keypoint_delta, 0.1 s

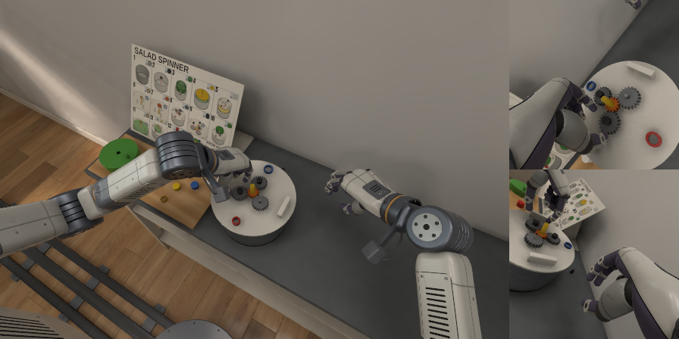R 178 556 289, -18 94 30, -48 -35 81, 27, tips 15 26 124, 24 68 126, 6 68 125, -9 40 66, -21 39 60. L -57 584 345, 0 100 -1, -76 0 -65, 22, tips 15 -21 125, 15 -73 126, 6 -43 73, -10 -40 65, -21 -39 58. Base. Camera 753, -2 83 55, 100 2 0

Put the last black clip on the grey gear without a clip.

R499500500499498504503501497t500499500i500500500m500500500r500500500l500500500 L460492511495499499506499500t500501500i500500500m500500501r500500500l500500501 B500500500
